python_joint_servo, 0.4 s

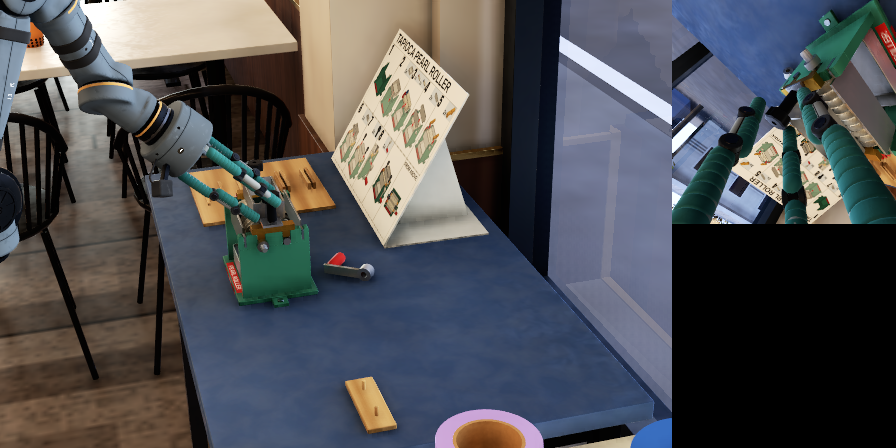R joints 51 -91 16 136 -117 35 42, 567 41 173, 72 -1 -69, -69 -1 -72, 42. Torso joints 723. Base. Camera 317 -1519 880, 21 88 -43, 97 -24 -4
arm.servo_j([0.884, -1.588, 0.282, 2.373, -2.050, 0.605, 0.738])
arm.gripper.move(0.042)
torso.move(0.723)
base.move(0.000, 0.000, 0.000)

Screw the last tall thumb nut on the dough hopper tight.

arm.servo_j([0.874, -1.589, 0.257, 2.387, -2.022, 0.607, 0.716])
